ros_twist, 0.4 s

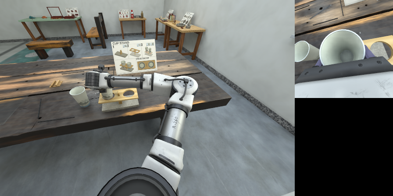R 830 123 157, 73 1 -68, 2 -100 0, 80. Base. Camera 251 -18 563, 71 -15 -68, -21 -98 0

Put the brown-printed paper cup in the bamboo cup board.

twist: {linear: {x: 0.000, y: -0.001, z: -0.091}, angular: {x: 0.00, y: 0.00, z: 0.00}}
gripper: {position: 0.080}
cmd_vel: {linear: {x: 0.000, y: 0.000}, angular: {z: 0.000}}
